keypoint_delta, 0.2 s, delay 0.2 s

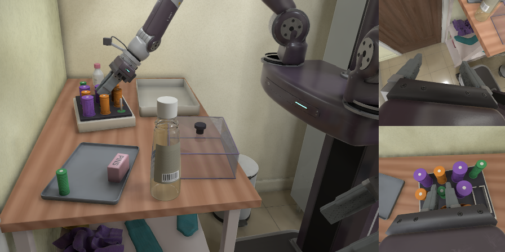R -264 340 942, -64 72 -27, -39 0 92, 21. L 224 309 322, -68 73 10, 26 11 96, 94. Camera 440, 2 43 90, 100 -5 0

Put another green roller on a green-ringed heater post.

R500501500505500487493500514 L500500500500500500499500500
